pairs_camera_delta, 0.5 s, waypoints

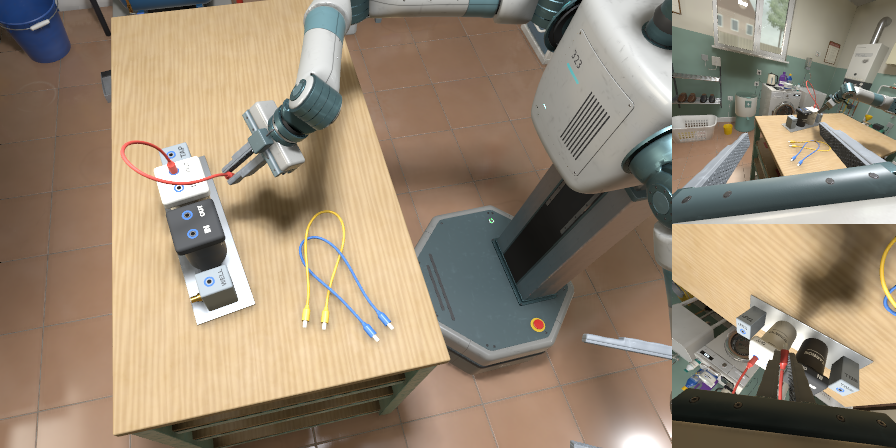R -206 -100 967, -67 39 63, 47 88 -5, 14. L 331 223 638, -95 -15 28, 20 -97 17, 128. Base. Camera 1802, 4 -48 -88

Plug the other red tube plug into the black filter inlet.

R: position x=-36 y=+20 z=-120 rotation rx=-17.4 ry=-6.7 rz=-4.1 grip=-14 | L: position x=+0 y=+0 z=+0 rotation rx=-0.1 ry=+0.0 rz=+0.0 | base forward=+0 left=+0 turn_left=+0.0
